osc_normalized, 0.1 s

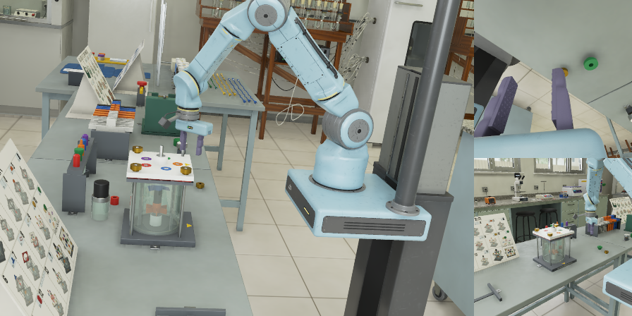R 502 -120 943, 0 1 -100, 81 -59 0, 43. Base. Camera 664 1474 1421, -19 -94 -29, -98 16 12

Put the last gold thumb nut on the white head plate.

[-0.051, -0.105, -0.128, 0.001, 0.000, 0.085, -0.20, 0.000, 0.000, 0.000]
